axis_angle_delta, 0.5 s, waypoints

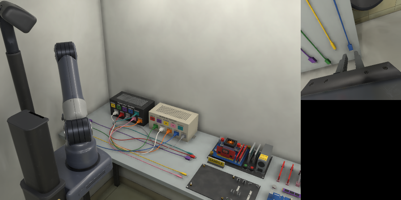R 295 340 863, 0 26 -97, -100 0 0, 23. Base. Camera -652 -841 1825, 74 47 -48, 54 -84 -1

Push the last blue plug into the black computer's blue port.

position: -0.1 0.1 -2.7; rotation: -0.26 -0.08 -0.96 0.7
